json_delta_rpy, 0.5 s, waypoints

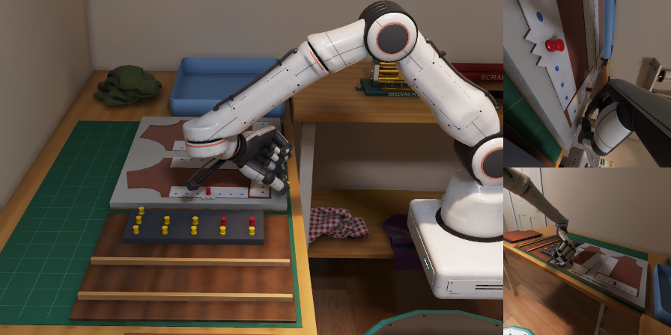R 473 -94 31, -77 0 -64, 1 -100 0, 0, tips 25 52 155, 26 79 156, 9 63 92, -15 60 82, -31 59 74. Base. Camera 562 1293 785, 0 -89 -46, -100 0 1

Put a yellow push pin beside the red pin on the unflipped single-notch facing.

{"arm": {"position": {"x": 11.6, "y": -3.3, "z": 27.4}, "rotation": {"roll": -0.1, "pitch": 1.3, "yaw": 6.9}, "thumb": {"thumb_x": 2.0, "thumb_y": 11.1, "thumb_z": -5.0}, "index": {"index_x": 1.0, "index_y": -9.5, "index_z": -5.0}, "middle": {"middle_x": 0.0, "middle_y": 1.0, "middle_z": -1.5}, "ring": {"ring_x": 0.0, "ring_y": 1.0, "ring_z": -1.5}, "little": {"little_x": -0.1, "little_y": 1.0, "little_z": -1.2}}, "base": {"forward": 0.2, "left": 0.0, "turn_left": 0.0}}
